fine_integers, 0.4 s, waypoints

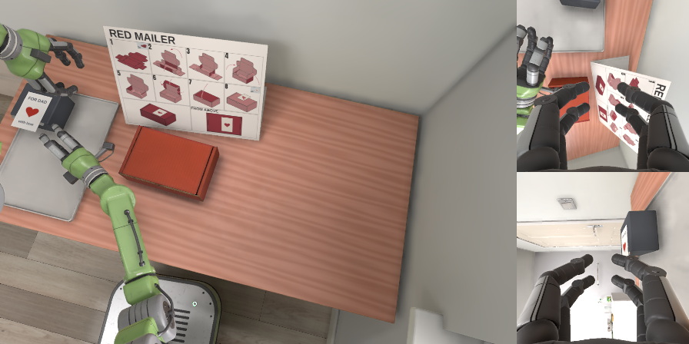R 559 215 149, 56 83 1, 0 1 -100, 26, tips 19 -21 147, 18 21 146, -18 21 146, -18 -21 147. L 664 133 297, 24 -16 -96, 96 -8 26, 39, tips 19 28 146, 18 -27 146, -18 -28 147, -18 28 147. Base. Camera 293 -361 981, 29 4 -96, 15 -99 1
55868,21472,14911,-15133,4676,-4664,2602,1851,-2125,14687,1842,2078,14631,-1842,2085,14650,-1843,-2083,14661,66363,13318,29702,21243,19107,1062,3947,1872,2804,14634,1842,-2744,14634,-1842,-2817,14682,-1842,2795,14680,0,0,0

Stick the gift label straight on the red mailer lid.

55798,22316,14762,-15199,4663,-4697,2620,1850,-2143,14714,1842,2106,14669,-1842,2070,14699,-1842,-2064,14676,66271,14281,29643,21164,19057,963,3949,1873,2828,14640,1842,-2778,14641,-1842,-2780,14610,-1842,2788,14607,-549,7317,18
